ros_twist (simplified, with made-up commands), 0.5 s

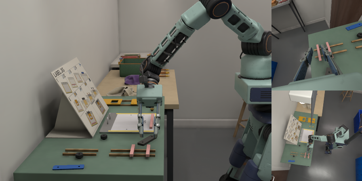R 480 375 80, 0 76 -65, 100 0 1, 36. Base. Camera 424 1607 514, 8 -97 -23, -100 -7 -2

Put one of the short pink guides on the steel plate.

twist: {linear: {x: 0.001, y: 0.009, z: -0.037}, angular: {x: -0.02, y: 0.01, z: -0.02}}
gripper: {position: 0.036}
cmd_vel: {linear: {x: 0.000, y: 0.000}, angular: {z: 0.000}}
